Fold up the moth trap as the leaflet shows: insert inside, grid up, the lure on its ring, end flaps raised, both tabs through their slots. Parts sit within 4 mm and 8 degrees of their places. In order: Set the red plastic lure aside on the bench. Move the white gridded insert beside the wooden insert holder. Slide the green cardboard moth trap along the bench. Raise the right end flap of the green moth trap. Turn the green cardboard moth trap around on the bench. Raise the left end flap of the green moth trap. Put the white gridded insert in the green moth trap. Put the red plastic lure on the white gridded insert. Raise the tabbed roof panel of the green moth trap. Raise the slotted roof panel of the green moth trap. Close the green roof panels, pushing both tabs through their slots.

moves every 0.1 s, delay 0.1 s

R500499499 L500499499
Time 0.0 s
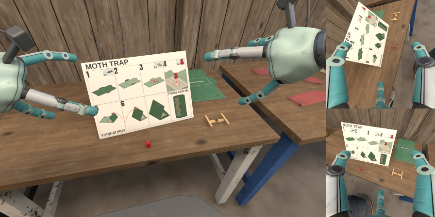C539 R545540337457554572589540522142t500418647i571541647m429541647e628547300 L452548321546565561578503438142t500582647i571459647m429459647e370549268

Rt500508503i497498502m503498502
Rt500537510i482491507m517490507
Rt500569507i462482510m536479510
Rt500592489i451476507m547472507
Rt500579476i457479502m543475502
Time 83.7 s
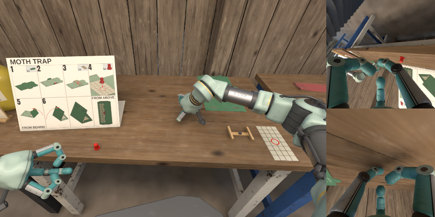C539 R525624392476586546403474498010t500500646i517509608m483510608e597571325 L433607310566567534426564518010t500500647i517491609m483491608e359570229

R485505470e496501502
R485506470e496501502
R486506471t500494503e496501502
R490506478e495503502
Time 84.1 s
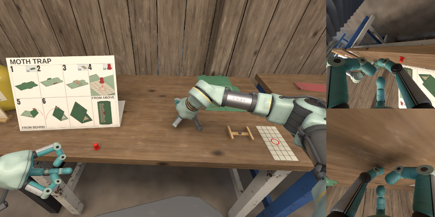C539 R520624384476586546403474498010t500501647i517509608m483510608e598570325 L433607310566567534426564518010t500500647i517491609m483491608e359570229

hold
Rt500493503
hold
hold
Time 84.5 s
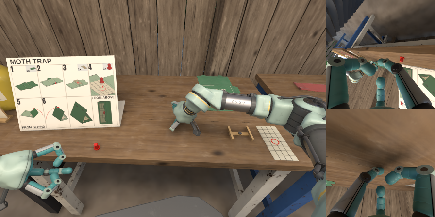C539 R518624379476586546403474498010t500501646i517509608m483510608e597570326 L433607310566567534426564518010t500500647i517491609m483491608e359570229

R496505487t500493503
R493505478
R492505471 L501499499
R494505468t500493504
R497505467
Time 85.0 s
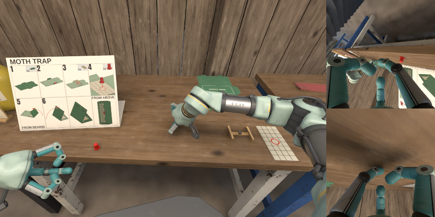C539 R516624375476586546403474497010t500500646i517509608m483510608e597570326 L433607310566567534426564518010t500500647i517491609m483491608e359570229

R499505466t500493504
R500505466
R500505467
R500505469t500492504
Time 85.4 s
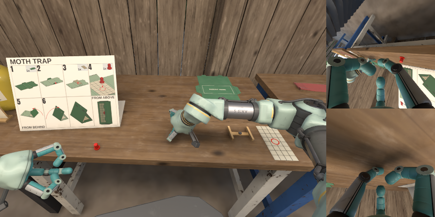C539 R515624365476586546403474497010t500501646i517509608m483510608e598571325 L433607310566567534426564518010t500500647i517491609m483491608e359570229

R500505473
R501505481
hold
hold
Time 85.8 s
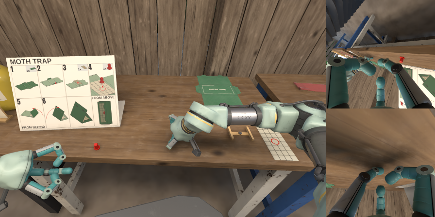C539 R514624357476586546403474497010t500501646i517509608m483510608e599572324 L433607310566567534426564518010t500500647i517491609m483491608e359570229

Rt500491504
R502505496
Rt500491505
R502499496e498494502
R502488496
R506477501500497498500
